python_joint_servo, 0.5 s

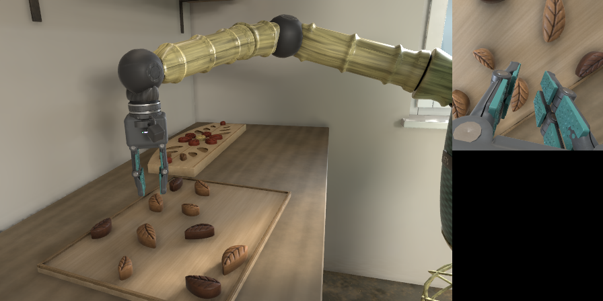R joints 107 9 73 78 110 81 -49, 798 153 91, 0 -1 -100, 91 42 0, 32. Torso joints 478. Base. Camera 465 766 362, 25 -92 -29, -97 -26 -2
arm.servo_j([1.873, 0.149, 1.279, 1.365, 1.918, 1.408, -0.862])
arm.gripper.move(0.032)
torso.move(0.478)
base.move(0.000, 0.000, 0.000)

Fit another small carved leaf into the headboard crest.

arm.servo_j([1.846, -0.097, 1.304, 1.175, 1.943, 1.418, -0.760])
